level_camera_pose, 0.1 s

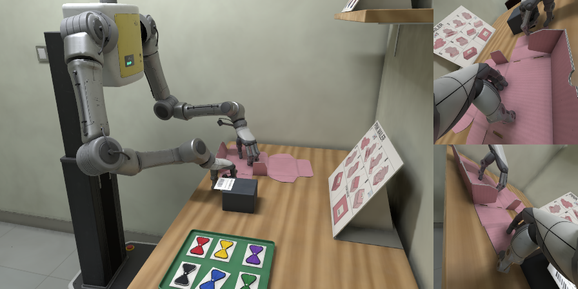R 30 621 1210, 17 98 6, 83 -17 53, 29, tips 14 19 122, 17 80 123, 7 47 80, -11 43 71. L 124 612 1454, 1 100 0, -50 0 87, 62, tips 12 -12 133, 24 -92 135, 6 -89 135, -11 -94 131. Base. Camera 1430, 0 35 94, 100 1 0
R507655552517598506583483553029t500500500i500500500m500500500r500500500 L531653613501600500450500587062t500500500i500500500m500500500r500500500 B500500500

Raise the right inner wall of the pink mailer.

R508653554515598511582481554026t501502500 L530658614500600500450500587067t499503501i501500501m500496501
